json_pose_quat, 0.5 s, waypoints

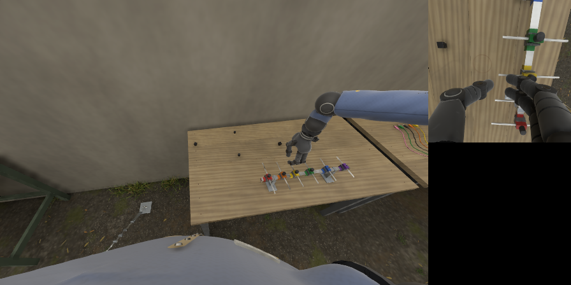R 649 -352 153, 0 -1 -100, -96 -29 0, 23, tips 0 -23 176, 15 22 178, -15 22 178. Base. Camera 134 4 833, 63 10 -77, 16 -99 -1
{"arm": {"position": [0.649, -0.352, 0.153], "rotation": [0.002, 0.803, -0.596, 0.003], "gripper": 0.023, "thumb": [0.000, -0.023, 0.176], "index": [0.015, 0.022, 0.178], "middle": [-0.015, 0.022, 0.178]}, "base": [0.000, 0.000, 0.000]}

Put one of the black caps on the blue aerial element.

{"arm": {"position": [0.708, -0.162, 0.119], "rotation": [-0.002, 0.803, -0.596, 0.002], "thumb": [0.000, -0.024, 0.176], "middle": [-0.015, 0.023, 0.178]}}
